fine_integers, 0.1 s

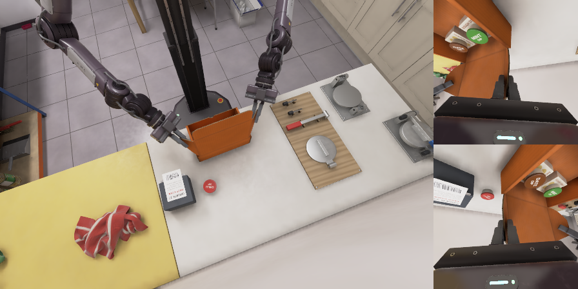R 499 -141 171, 63 49 -60, -62 78 -2, 7. L 499 138 171, 63 -49 -60, 62 78 2, 7. Base. Camera 797 -91 847, -35 8 -93, 34 94 -5
49871,-14144,17129,-7475,21117,3497,665,49876,13779,17102,7493,21076,-3506,665,0,0,0

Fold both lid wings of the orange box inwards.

49344,-13609,16897,-5691,21326,2506,386,49345,13234,16876,5667,21319,-2525,549,0,5,2
